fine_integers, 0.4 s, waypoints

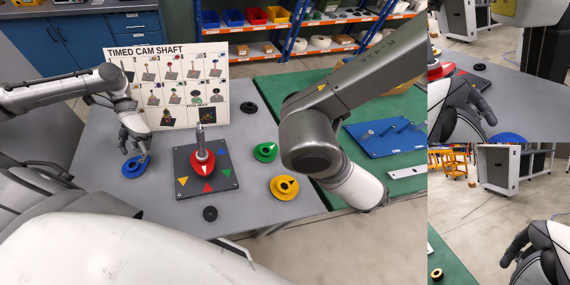R 387 -196 154, 51 -24 -82, -43 -90 0, 34, tips 14 16 125, 17 86 127, 7 47 80, -11 43 71. L 287 387 52, -56 6 -82, 11 99 0, 33, tips 14 -17 124, 16 -85 125, 7 -47 80, -11 -43 71. Base. Head 22 53. Camera 123 30 521, 55 23 -80, 38 -93 0
38692,-19638,15416,28142,-6333,8743,3417,1380,1617,12477,1658,8605,12682,650,4702,7998,-1063,4334,7141,28695,38702,5242,-1339,-25375,-452,3293,1396,-1678,12413,1634,-8454,12547,708,-4727,8034,-1067,-4342,7086,0,0,0,3890,9265

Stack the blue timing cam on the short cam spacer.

38664,-19640,15395,28142,-6334,8751,3388,1416,1713,12432,1683,8517,12586,652,4658,8027,-1061,4334,7151,26986,38962,2313,-1311,-25405,-462,2358,1409,-2419,12381,1733,-7670,12415,685,-4729,7688,-1067,-4342,6836,3,0,-8,3736,9265
